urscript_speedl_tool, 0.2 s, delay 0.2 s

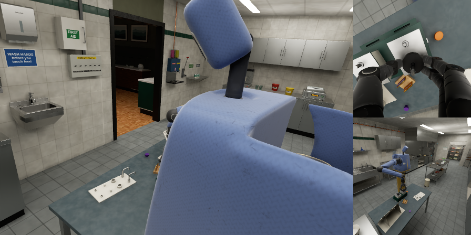R 14 751 1110, 0 100 0, -87 0 -50, 45, tips 0 -34 176, 15 33 178, -15 34 178. Base. Camera 921, 3 34 94, 100 -8 0

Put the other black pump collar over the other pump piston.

speedl(in_tool([0.007, -0.002, 0.001, 0.00, -0.01, 1.83]), a=5)
rq_move(205)
set_thumb([0.000, 0.000, 0.000])
set_index([0.000, 0.000, 0.000])
set_middle([0.000, 0.000, 0.000])
set_base([0.000, 0.000, 0.00])
